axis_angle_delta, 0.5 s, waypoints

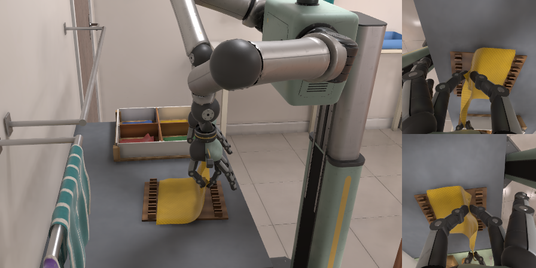R 341 -28 131, -2 5 -100, -99 10 3, 0, tips 0 -9 145, 23 89 140, 0 5 148, -23 89 140. L 360 168 128, -5 -3 -100, 99 -11 -4, 0, tips 0 11 146, 23 -78 145, 0 -7 149, -23 -79 145. Base. Camera 552 1204 800, -15 -89 -44, -99 15 3

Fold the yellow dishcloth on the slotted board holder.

right position: 1.4 0.0 -1.1; rotation: 0.10 1.00 -0.01 4.8; thumb: 0.0 1.1 -0.5; index: 0.0 0.2 -0.1; middle: 0.0 -1.7 -0.9; ring: 0.0 0.0 0.0
left position: 1.4 0.1 -1.1; rotation: 0.15 0.99 0.00 4.3; thumb: 0.0 -1.1 -0.5; index: 0.0 0.0 0.0; middle: 0.0 1.9 -0.9; ring: 0.0 0.0 0.0
base: 0.0 0.0 0.0
